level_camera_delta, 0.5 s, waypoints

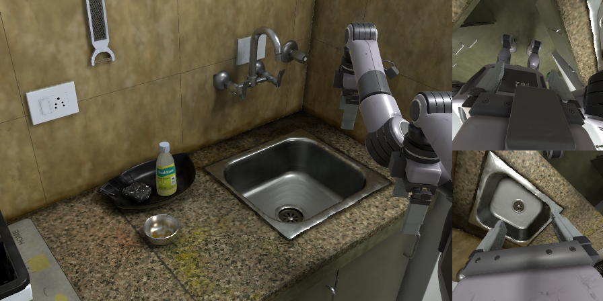R 321 598 1077, 0 100 0, -14 0 -99, 94. L 346 578 683, 0 100 0, 14 0 99, 94. Camera 1745, 1 55 83, 100 -2 0

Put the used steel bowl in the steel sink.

R500562500 L500563500
